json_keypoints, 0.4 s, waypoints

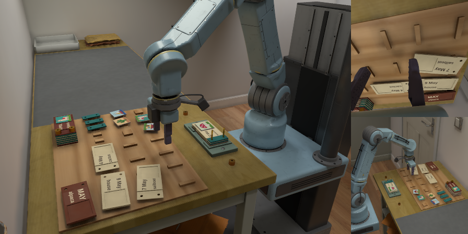R 492 150 864, 0 0 -100, -4 100 0, 65. Camera 714 749 1247, -34 -83 -45, -92 38 -1
{"arm": {"points": [492.1, 149.6, 984.0, 494.1, 107.5, 863.9, 490.4, 192.1, 864.1]}}

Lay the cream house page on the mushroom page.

{"arm": {"points": [556.6, 163.1, 965.0, 588.1, 134.5, 845.1, 526.2, 192.2, 844.9]}}
